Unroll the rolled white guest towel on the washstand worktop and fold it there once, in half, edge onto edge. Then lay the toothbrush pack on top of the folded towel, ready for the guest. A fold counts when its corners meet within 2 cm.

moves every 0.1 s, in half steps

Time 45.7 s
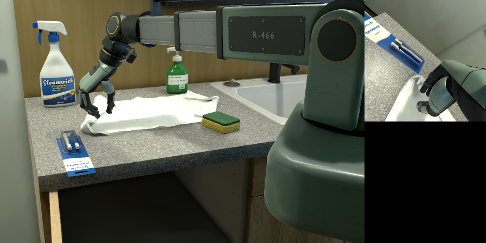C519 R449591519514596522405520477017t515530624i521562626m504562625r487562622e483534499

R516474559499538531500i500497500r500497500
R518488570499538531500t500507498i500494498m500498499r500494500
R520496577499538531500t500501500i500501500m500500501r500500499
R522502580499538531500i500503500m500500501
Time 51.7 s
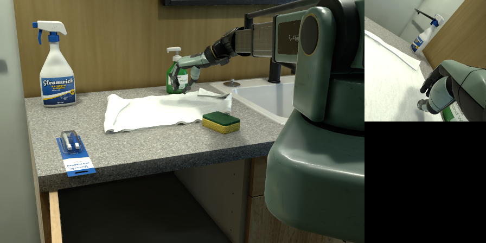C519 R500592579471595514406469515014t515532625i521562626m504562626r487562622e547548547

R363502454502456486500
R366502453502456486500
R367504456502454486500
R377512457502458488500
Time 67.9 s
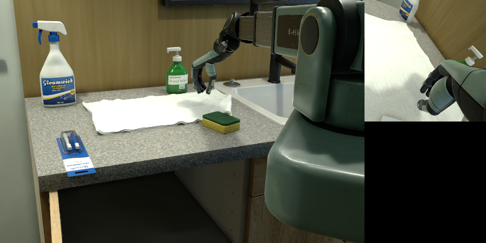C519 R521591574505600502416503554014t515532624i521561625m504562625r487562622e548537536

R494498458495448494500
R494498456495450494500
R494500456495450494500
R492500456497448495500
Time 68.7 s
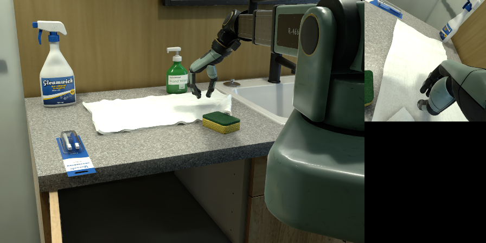C519 R520591563508600502401508510014t515532624i521561625m504562625r487562622e547536538

R500498500500500500500
hold
R500500500
R498510499
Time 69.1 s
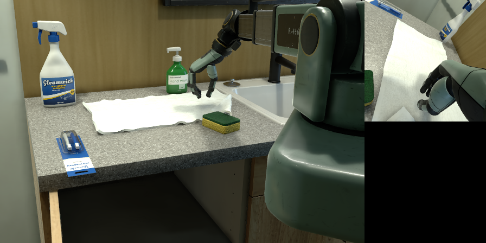C519 R520591563508600502401508510014t515532624i521561625m504562625r487562622e547536538

R498524499
R500538500500498500500
R500544500
R502546501
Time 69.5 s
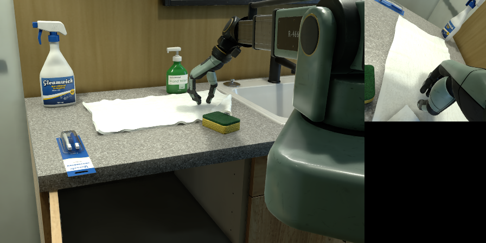C519 R520597563508600502401508509014t515532624i521561625m504562625r487562622e548540538

R501544498500498500500t500498501i500502500m500502500r500502500
R502534499t500497501i500503500
R504518499499498502500t500499500i500502500
R506506500t500496500i500504500m500504500r500504500
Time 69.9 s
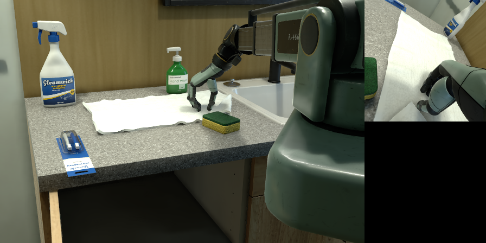C519 R521602563507600502401507509018t515530624i521563625m504563625r487564622e548545538

R509502498501500502500t500499500i500502500m500501500r500501500
R509504498501500502500t500496500i500505500m500504500r500503500
R509502498t500499500i500503500m500502500r500501500
R509502498t500496500i500506500m500506500r500504500
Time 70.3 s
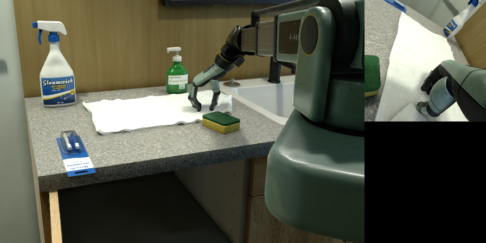C519 R522602562506600503401505509025t515528624i521568625m504567625r487567622e550546538

R509502498t500498500i500503501m500504500r500501500
R509502498500500500500t500495500i500506501m500506500r500504500
R509502498t500498500i500504500r500502500
R508504500499500502500t500495500i500506500m500506500r500505500
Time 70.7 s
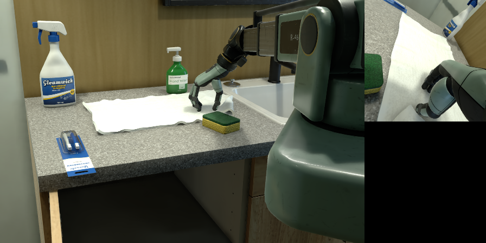C519 R524602562505600503400505509034t515524624i521573625m504573625r487571622e552546538

R508504500t500498500i500504500m500504500r500502500
R508502500t500495500i500506500m501506500r500504500
R508502500t500497500i500504500m501504500
R508502500t500494500i500506500m500506500r500505500
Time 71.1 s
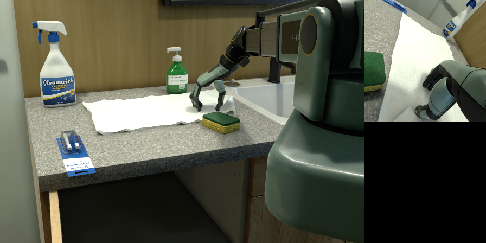C519 R525602562504600503400504509044t515520624i521578625m505579625r487575622e553546538

R506502500t500497500m500503500r500503500
R507502498t500494500i500506500m500506500r500505500
R506502500500500500500t500497500m500503501r500503500
R508502500t500494500i501507500m500506501r500505500
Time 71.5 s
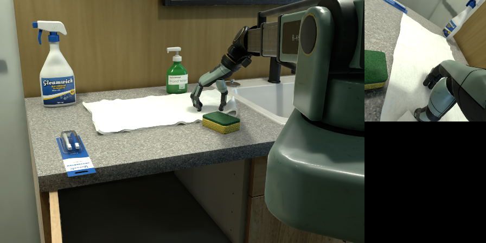C519 R526602562504600503400503509054t515515624i521583625m504584625r487580622e554546538

R508502500t500497500i501505501m500503501r500502500
R508502500t500494500i501507500m500506500r500505500
R507502498t501497500i500504500m499503500r500502500
R507502498t501495500i500506500m499505500r500505500
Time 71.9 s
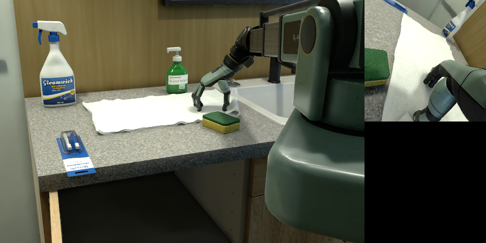C519 R528602562503600503400503509064t515510624i521589625m504589625r487584622e556546537

R506502500t500497500i500504500r500503500
R506502500t500495500i500506500m500506500r500506500
R506502500t500497500i500504500m500503500r501503500
R506502500t500494500i500506499m500505500r501505500
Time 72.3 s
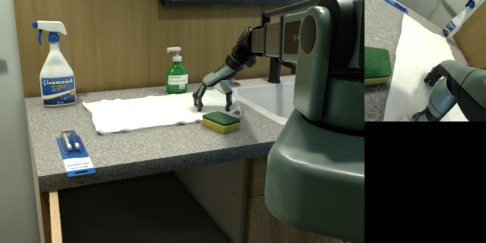C519 R529602562503600503400503509074t515505624i521594625m504594625r488590622e557546537

R506502500t500497500i500504499m500503500r500502500
R506502500t500494500i500506499m500505500r500505500
R506500500t500497500i500503500m500503500r500503500
R506500500t500495500i500505500m500505500r500505500
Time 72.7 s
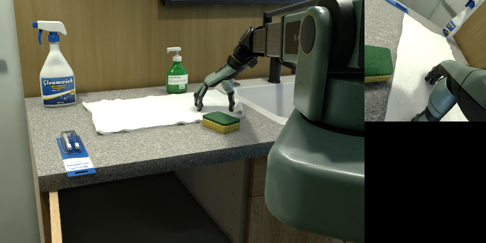C519 R530602562503600503400503509084t515500624i521599625m504598625r488594622e558546537

R506500500t500498500i500502500m500503500r500502500
R507500498t500495500i500504500m500505501r500505500
R507500498t500493499i500506499m500508500r500507500
Rt500491499i501508498m500511500r500508500
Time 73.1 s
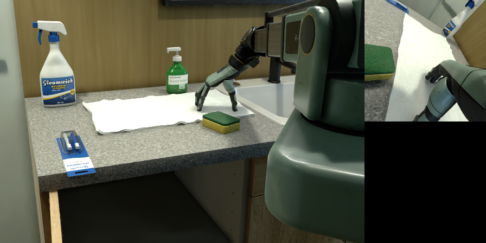C519 R532602561503600503400503509096t515493624i521605624m504606625r488602622e559546537

R502502501i501507497r500507500
Ri500503498
Ri500498501
Ri499497502m501500500
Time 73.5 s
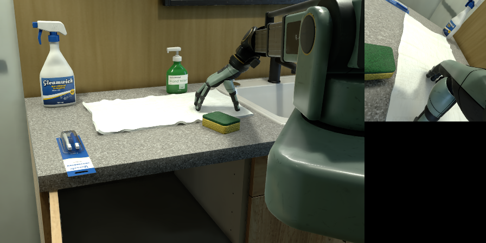C519 R532602562503600503400503509096t515488623i522609623m504611625r487607622e560546537

Ri500496502m500499500
Rm500498500
R500492500500498500500m500497500
R501470496502494501500m500497501
R501446484502488501500m500496501
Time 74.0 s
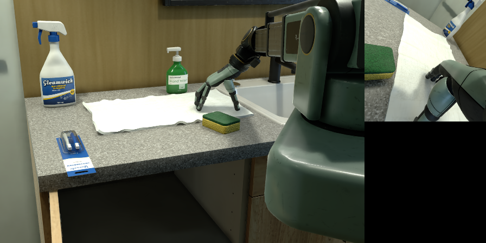C519 R532601562503600503400503508096t515488623i521606624m504609625r487607622e560545537

R497430453504482499500
R494432417506476500500
R491452384508474502500
R489474365506474502500
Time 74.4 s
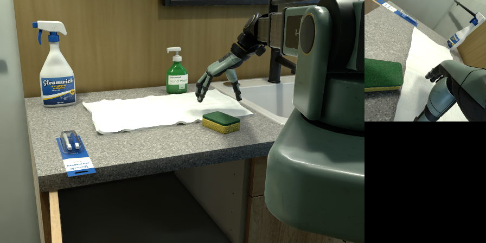C519 R532592554502600506400502498096t515488623i521606624m504607625r487607622e560537528

R487492356506474502500
R489506365506476502500
R490530395504482501500
R495552434
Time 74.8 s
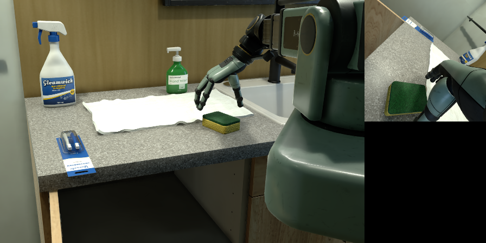C519 R530591530500599510401501483096t515488623i521606624m504607625r487607622e559536508

R505562470
R515554492500498500500
R529534500
R539516503
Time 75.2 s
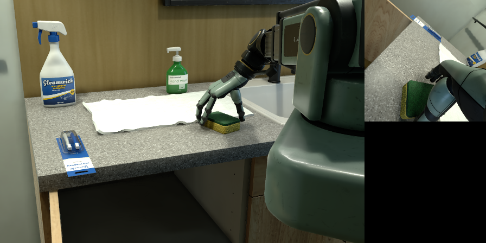C519 R532600526499599510402501481096t515488623i521606624m504607625r487607622e560544505

R544504505
R543500505
R528498504
hold
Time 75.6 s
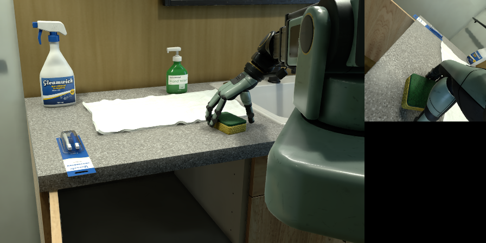C519 R539601527499599511402501481096t515488623i521606624m504607625r487607622e566544506

hold
hold
R496474499498500499500
R493450504498500501500t500506502i500498501m500498500r500498500
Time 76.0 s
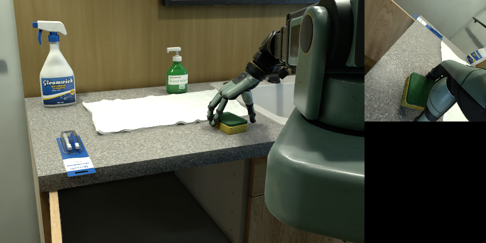C519 R539600527499599510402501481096t515488623i521606624m504607625r487607622e566544506

R489432530498502501500t500510501i500495501m500495500r500494500
R487436563495502503500t500512501i500492501m500491500r500492500
R490456603495502503500t500512500i500491500m500490500r500490500
R492476629495502503500t500510500i500491500m500489500r500490500
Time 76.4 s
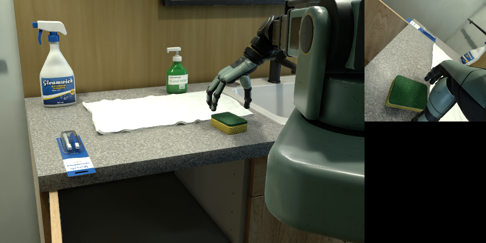C519 R538590534498600508402500482081t515501625i521597625m504598625r488598622e565536514

R498494644495502503500t500510500i500490500m500489500r500489500
R503500647495502503500t500511500i500490500m500489500r500489500
R515506644t500511500i500489500m500489500r500489500
R524510643497502503500t500511500i500489500m500489500r500489500
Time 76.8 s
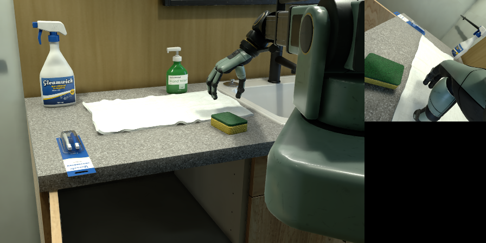C519 R538589555497600505402498482058t515512625i521586625m504586625r488586622e566537538

R533512640497502503500t500508500i500489500m500489500r500489500
R539514635497502503500t500502500i500495500m500495500r500495500
R536512617498502501500t500502500i500495500m500495500r500495500
R529510597498502501500i500498500m500499500
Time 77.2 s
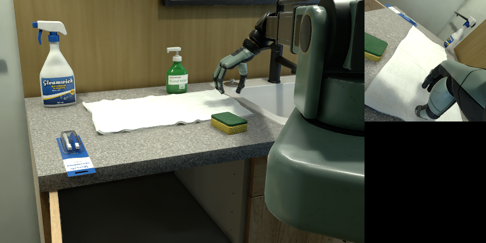C519 R543591577495600503401496483039t515520625i521575625m504575625r488575622e572539561

R517506562t501511498i500493499m500496499
R510502530t500501500i500498500m500498500
Rt500506499i500496500m500497500
Rt500496500i500502500m500500501
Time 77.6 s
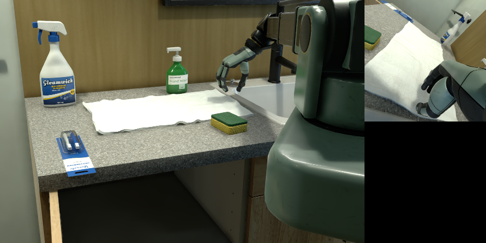C519 R546593587495600502401495484030t515525624i521570625m504571625r488572622e574541569

R498498499t500497500
Ri500502500m500501500
hold
hold
R499516502502500488500
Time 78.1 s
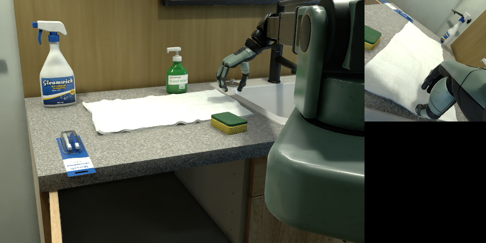C519 R546593587495600502401495484033t515523624i521571625m504571625r488572622e574540569

R499534504504500474500
R500548506507500464500
R498550506507500464500
R494538500503500484500
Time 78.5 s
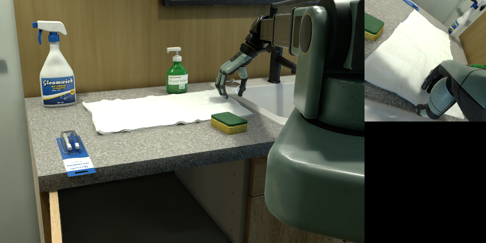C519 R547599588510599505402511484034t515523624i521571625m504571625r488572622e568542569

R489524497498500508500
R491514495496500528500
R495510496495500536500
R498508499496500528500
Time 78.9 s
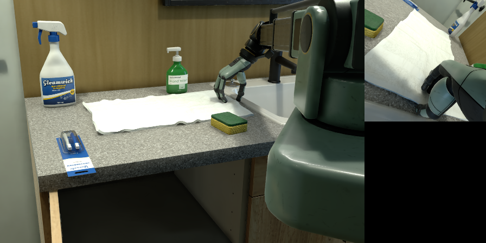C519 R545602588502600504401503484032t515523624i521569625m504570625r488572622e571547569

R498504499i500503501
Ri500504501
Rt500501501i500501501m500499501r500497500
Rt500504500i500496500m500496500r500494500
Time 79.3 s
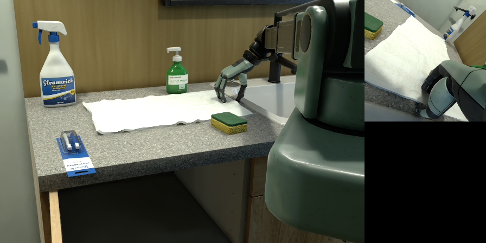C519 R545602588495600502401495484033t515522624i521570625m504570625r488572622e573549570

Rt500505500m500495500r500494500
R498504499t500506500i500495500m500495500r500495500
Rt500502500i500499500m499500500
Rt501512497i500493498m500497499r500495500
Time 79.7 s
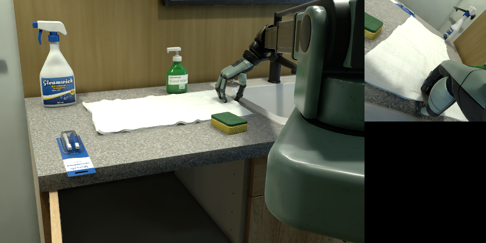C519 R545602588495600502401495484025t515526625i521566626m504566625r488565622e573549570

Rt502524492i499486496m500493498r500495500
Rt504533486i499480493m501489496
R498498499t503524489
R494484498t503519491i500486495m500493498r500498500
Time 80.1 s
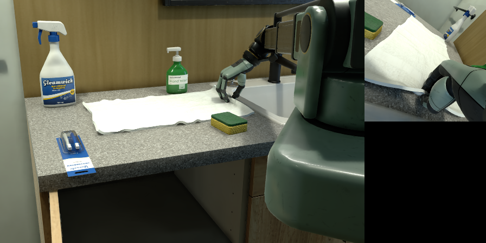C519 R545603588495600502401495484001t516543620i520559623m505559623r488560622e573549570

R487466494t503519491i500485495m500494498r500498500
R483452493t503519491m500493498r500497500
R481446492t503521490i499483494m500492498r500496499
R485460495m500492497
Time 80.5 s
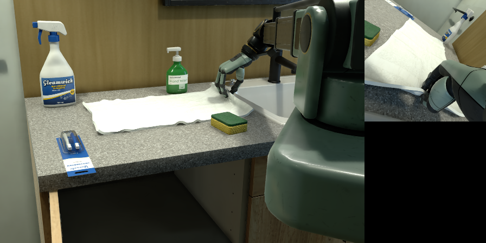C519 R543597587495600502401496484000t517543620i522558624m504558624r488557622e572544569

R490478497t502522489i498482493m500491497r500497500
Rt502523488i498481492r500498500
R498496499r500498500
Rt503524488m501491496r500498500
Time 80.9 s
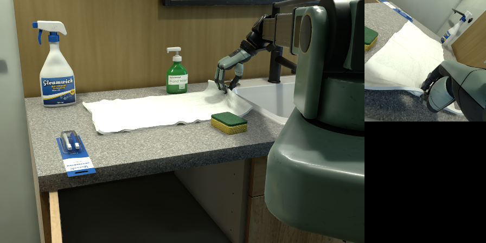C519 R542594586495600502401495484000t516544621i523557625m503556624r488554622e571542568

hold
hold
Rt503524488i496481492r500499500
hold
R489488495502500501500
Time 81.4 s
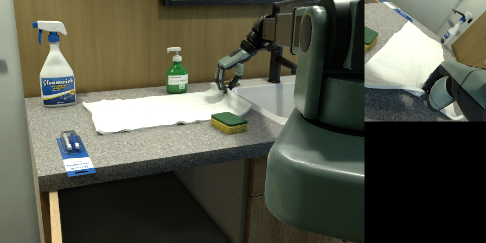C519 R542594586495600502401495484000t514544621i518558625m504556625r488552622e571542568

R474470488504500499500t505525487i501479491m501490496r500499500
R450444479508500500500
R428420470513502500500
R408412460515502500500t503525487i492485494m501489496r500499500
